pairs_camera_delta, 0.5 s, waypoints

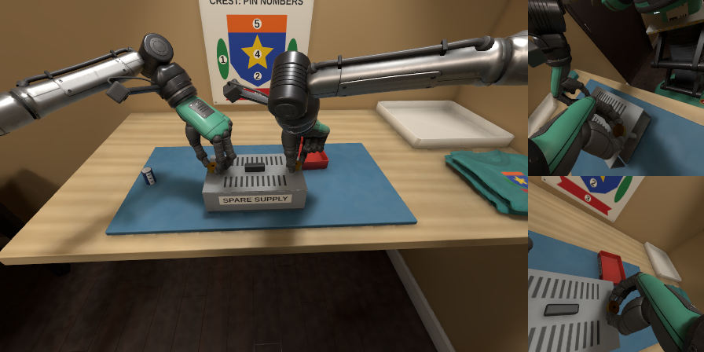R 68 -30 484, 1 76 64, 45 -58 68, 19, tips 15 30 124, 24 63 125, 6 64 125, -10 42 56, -22 42 51. L -110 -25 478, -1 76 65, -91 -28 31, 18, tips 14 -30 124, 24 -64 126, 6 -63 124, -10 -43 56, -22 -42 51. Base. Head -3 33. Camera 394, 1 -76 -65

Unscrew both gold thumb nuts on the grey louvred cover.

R: position x=+1 y=+0 z=+1 rotation rx=-0.2 ry=-45.4 rz=-38.5 grip=-15 thumb thumb_x=+1 thumb_y=+15 thumb_z=-5 index index_x=-1 index_y=-6 index_z=-2 middle middle_x=+0 middle_y=-8 middle_z=-3 ring ring_x=+0 ring_y=+0 ring_z=+0 little little_x=+0 little_y=+0 little_z=+0 | L: position x=+0 y=+1 z=-1 rotation rx=+0.3 ry=-44.9 rz=-39.1 grip=-15 thumb thumb_x=+3 thumb_y=-14 thumb_z=-4 index index_x=-2 index_y=+11 index_z=-3 middle middle_x=+0 middle_y=+4 middle_z=-2 ring ring_x=-1 ring_y=+0 ring_z=+0 little little_x=+1 little_y=+1 little_z=+1
